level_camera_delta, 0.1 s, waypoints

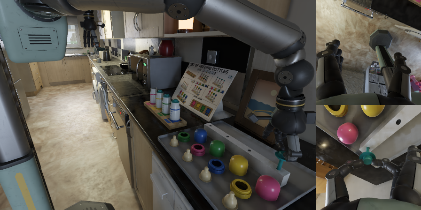R 367 312 395, 14 99 -5, 26 1 96, 17, tips 0 -20 129, 23 93 137, 0 15 130, -23 89 140. L -409 31 1101, 0 100 1, 63 1 -77, 126, tips 0 76 145, 23 -74 147, 0 -74 147, -23 -74 147. Base. Camera 1331, 0 37 93, 100 0 0

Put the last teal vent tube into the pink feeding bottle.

R485458523500500501485t500506498i500492506m500492497r500499500 L500500500499500500500 B500500500
